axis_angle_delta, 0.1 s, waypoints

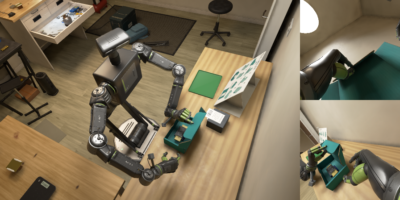R 538 -302 1030, -27 77 -58, 93 35 3, 30, tips 15 16 124, 15 78 125, 6 43 74, -10 41 66, -21 39 60. L 565 -78 1049, 98 -22 3, 6 15 -99, 0, tips 16 -40 124, 16 -59 127, 6 -45 63, -10 -43 56, -22 -41 51. Base. Camera 751 -705 2138, -36 49 -79, 87 47 -11

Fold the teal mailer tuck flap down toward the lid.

right position: -0.1 0.0 0.1; rotation: -0.94 0.00 -0.34 0.5; gripper: 3.1; thumb: 0.0 0.0 0.0; index: 0.0 0.1 0.0; middle: 0.0 0.0 0.0; ring: 0.0 0.0 -0.1; little: 0.0 0.0 0.0
left position: -0.2 0.2 0.4; rotation: 0.08 0.99 -0.15 1.8; gripper: 1.6; thumb: 0.0 1.7 0.0; index: -0.1 -1.8 -0.2; middle: 0.0 0.1 0.5; ring: 0.0 0.2 0.2; little: 0.0 0.1 0.3
base: 0.0 0.0 0.0
